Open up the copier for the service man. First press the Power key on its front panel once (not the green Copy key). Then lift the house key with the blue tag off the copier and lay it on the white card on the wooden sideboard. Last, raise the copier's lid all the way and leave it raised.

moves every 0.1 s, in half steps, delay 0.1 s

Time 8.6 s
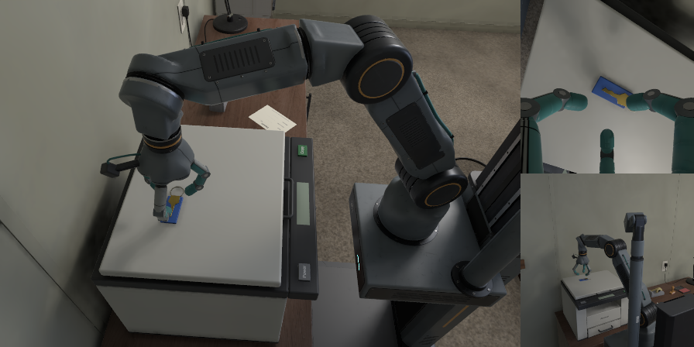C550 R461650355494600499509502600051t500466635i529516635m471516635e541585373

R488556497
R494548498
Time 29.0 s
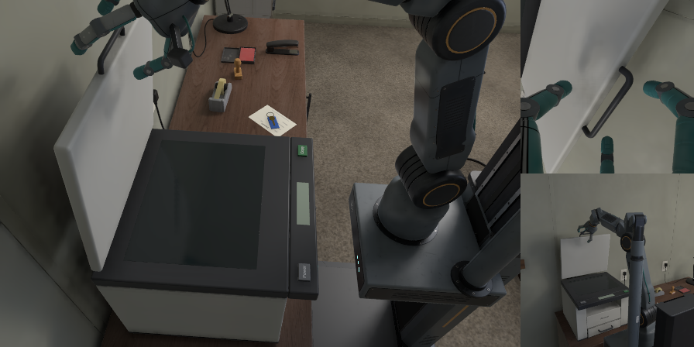C550 R449579372419559505441419504112t500434649i555532648m445532648e571570381

R638492492498500480500i511506499m488507499
R638500492498500473500i505503499
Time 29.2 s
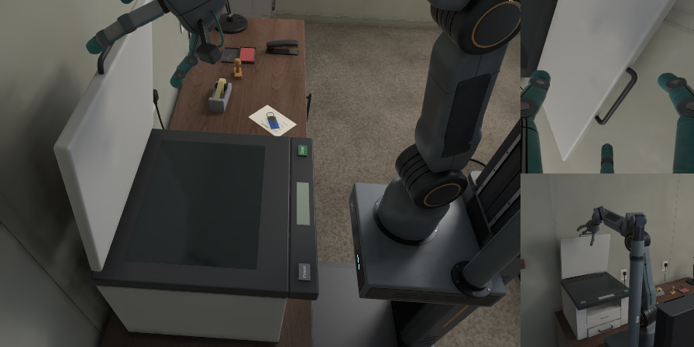C550 R460577371421561505439421504142t500416646i567539647m433539647e579568382

R627506494497500471500
R603508494498500473500t500501500
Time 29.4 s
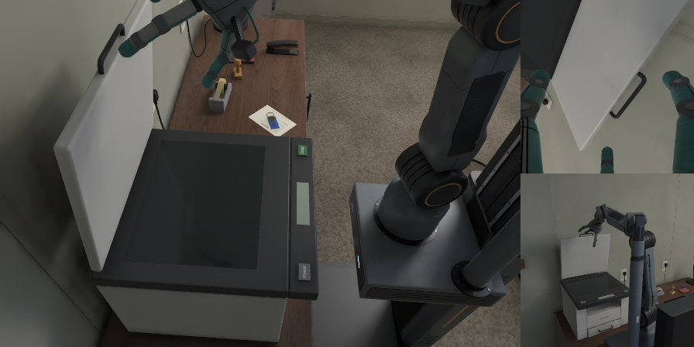C550 R473578371427568505432426504142t500417647i570541647m429541647e589567384

R578506497498500480500
R546506498499500487500
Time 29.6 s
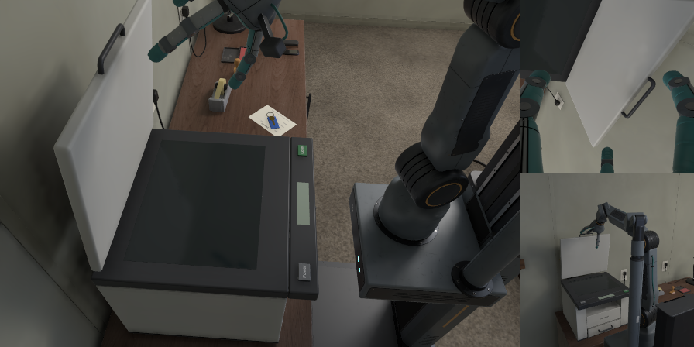C550 R479578370430571504429430504142t500417647i570541647m429541647e591566384

hold
hold
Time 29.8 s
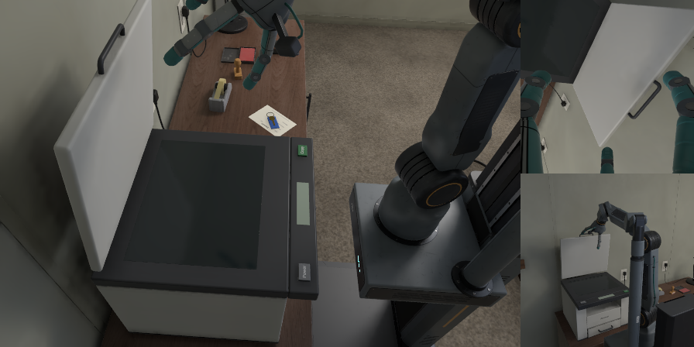C550 R483579370432573504427432504142t500418647i571541647m429541647e594566385

hold
hold
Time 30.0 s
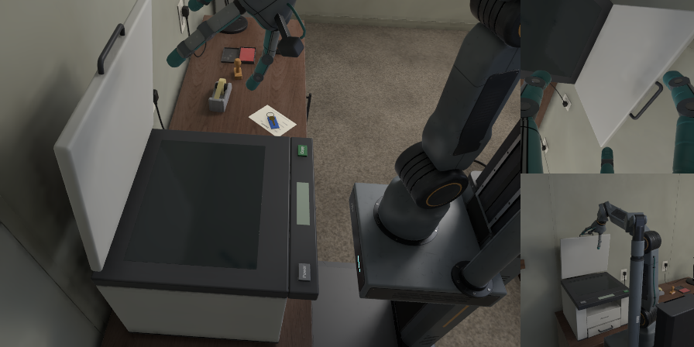C550 R483579370433574504426433504142t500418647i571541647m429541647e594566385

hold
hold
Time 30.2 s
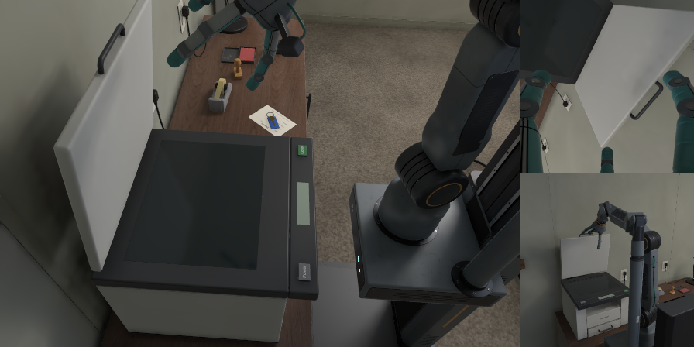C550 R483579370433574504426433504142t500418647i571541647m429541647e594566385

hold
hold
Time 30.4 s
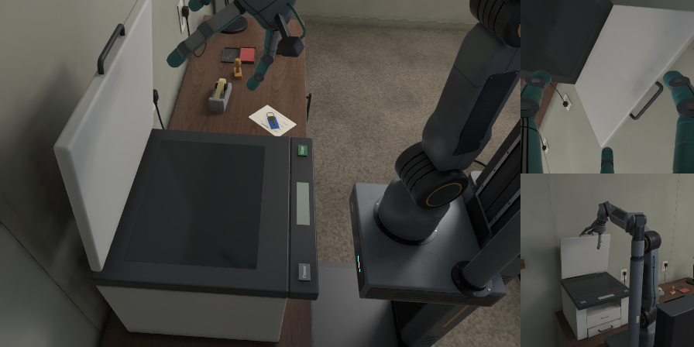C550 R483579370433574504426433504142t500418647i571541647m429541647e594566385

hold
hold
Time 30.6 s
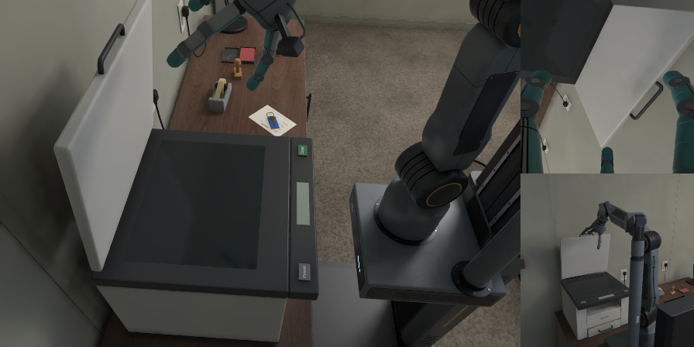C550 R483579370433574504426433504142t500418647i571541647m429541647e594566385

done
